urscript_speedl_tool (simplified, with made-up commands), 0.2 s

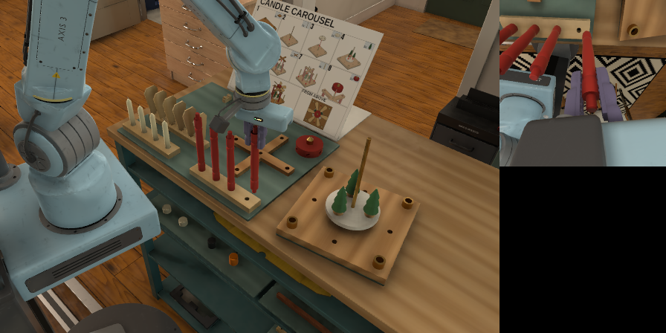R 9 514 681, 0 100 0, 89 0 -46, 16. Base. Camera 710, 1 65 76, 100 -1 0

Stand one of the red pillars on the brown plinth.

speedl(in_tool([0.002, 0.202, -0.047, 0.00, 0.00, 0.04]), a=5)
rq_move(255)
set_base([0.000, 0.000, 0.00])
